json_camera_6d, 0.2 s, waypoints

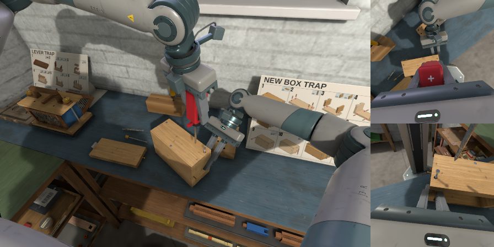R 66 148 661, -48 86 17, -69 -49 54, 19. L 34 -25 507, 20 58 79, 65 52 -56, 42. Base. Camera 636, -4 -71 -70
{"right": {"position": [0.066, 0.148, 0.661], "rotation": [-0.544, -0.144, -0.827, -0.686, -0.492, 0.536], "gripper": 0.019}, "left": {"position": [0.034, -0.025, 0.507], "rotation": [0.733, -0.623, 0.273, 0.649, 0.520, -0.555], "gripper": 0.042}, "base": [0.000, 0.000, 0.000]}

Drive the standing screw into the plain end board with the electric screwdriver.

{"right": {"position": [0.067, 0.148, 0.661], "rotation": [-0.544, -0.147, -0.826, -0.686, -0.490, 0.538], "gripper": 0.000}, "left": {"position": [0.062, -0.019, 0.500], "rotation": [0.805, -0.561, 0.192, 0.547, 0.576, -0.608], "gripper": 0.033}, "base": [0.000, 0.000, 0.000]}
